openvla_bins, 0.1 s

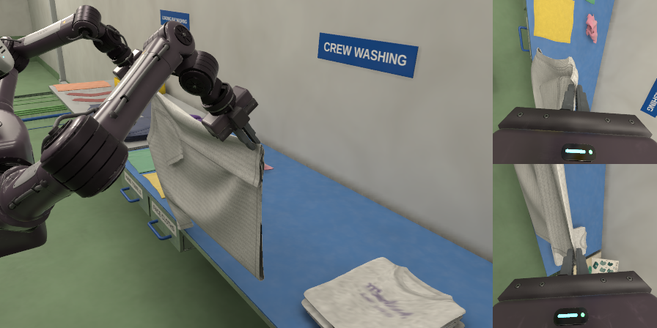R 13 -48 934, 50 60 62, 67 -72 16, 5. L -320 -254 1402, 50 60 63, 67 -73 16, 4. Base. Camera 1629, 2 -92 -39

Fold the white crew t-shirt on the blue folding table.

128 134 131 128 128 128 16 128 134 130 128 128 128 12 128 128 128
